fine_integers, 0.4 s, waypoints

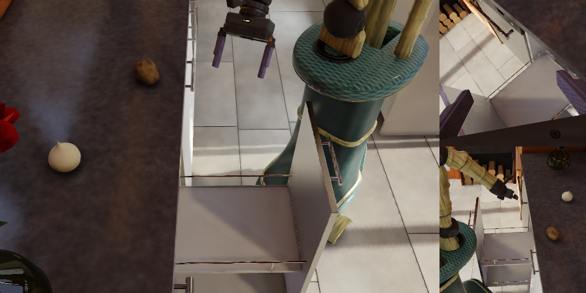R 451 -51 605, 63 26 -73, 28 -95 -10, 110. Camera 1060 467 1218, -48 -46 -75, -69 72 1
45084,-5064,60471,-27282,-3406,-10500,11000

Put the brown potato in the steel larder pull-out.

45685,-13959,57773,-30191,2191,-9567,11000
